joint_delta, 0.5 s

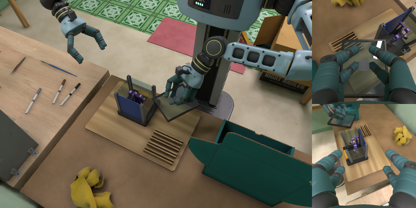R joints 80 93 -82 103 -39 65 -163, 451 -320 264, 28 76 -59, 94 -34 0, 80, tips 18 -48 131, 19 48 131, -19 48 131, -19 -48 131. L joints 86 39 -97 128 -136 64 -23, 451 3 183, 54 -36 -76, -55 -84 1, 16, tips 19 16 131, 19 -16 131, -19 -17 132, -19 17 132. Torso joints 695. Base. Camera 884 183 870, -47 -27 -84, -46 89 -3

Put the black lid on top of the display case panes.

R502500500500499501502501t500500500i500500500m500500500r500500500 L559465517401734349167501t500500500i500500500m500507497r500492497 T499 B500500500
